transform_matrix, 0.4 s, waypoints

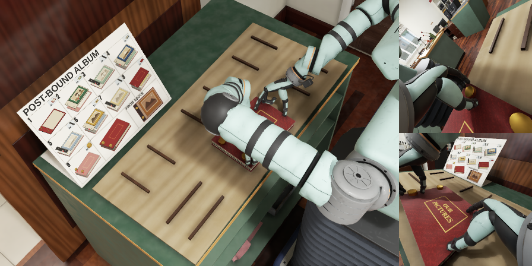R 412 -86 48, -19 54 -82, 94 33 -1, 53, tips 13 -5 104, 13 87 104, 6 36 62. L 382 98 54, -1 1 -100, 86 -51 -2, 37, tips 13 -14 105, 21 -64 105, 5 -65 105. Base. Camera -5 711 1226, 38 -42 -82, -80 -60 -6
right matrix: -0.271 0.943 -0.195 0.412 0.774 0.333 0.538 -0.086 0.572 -0.006 -0.820 0.048; gripper: 0.053; thumb: 0.013 -0.005 0.104; index: 0.013 0.087 0.104; middle: 0.006 0.036 0.062
left matrix: 0.509 0.861 -0.011 0.382 0.861 -0.509 0.015 0.098 0.007 -0.017 -1.000 0.054; gripper: 0.037; thumb: 0.013 -0.014 0.105; index: 0.021 -0.064 0.105; middle: 0.005 -0.065 0.105
base: 0.000 0.000 0.000

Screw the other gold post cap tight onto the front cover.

right matrix: -0.275 0.943 -0.186 0.412 0.774 0.332 0.539 -0.085 0.570 0.004 -0.821 0.045; gripper: 0.052; thumb: 0.010 -0.003 0.104; index: 0.013 0.087 0.105
left matrix: -0.376 0.927 -0.016 0.382 0.927 0.376 -0.009 0.099 -0.002 -0.018 -1.000 0.053; index: 0.020 -0.065 0.105; middle: 0.006 -0.065 0.105
